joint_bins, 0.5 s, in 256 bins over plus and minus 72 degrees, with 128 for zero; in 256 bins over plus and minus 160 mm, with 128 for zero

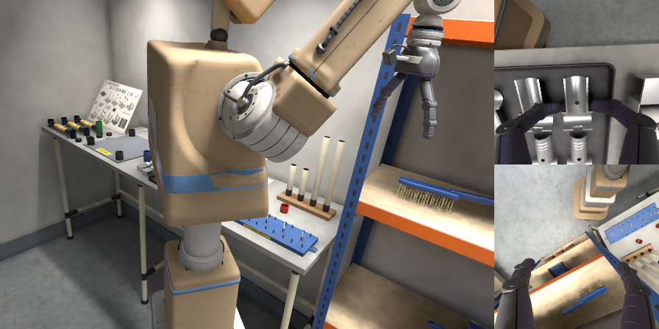R joints 149 12 -121 86 -84 58 60, 364 -187 532, 0 0 -100, 0 100 0, 126, tips 0 -74 146, 0 74 147. L joints 32 83 -142 73 20 10 43, -23 652 11, 0 0 -100, -55 83 0, 40, tips 0 29 130, 0 -28 130. Torso joints 689. Base. Camera -172 -676 670, 35 85 -39, 94 -34 10

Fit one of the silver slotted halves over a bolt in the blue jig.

128 128 128 128 128 128 128 255 128 128 128 128 128 128 128 128 128 128 128 128 128 64 128 126 127 128 134 127 128 128 128 128
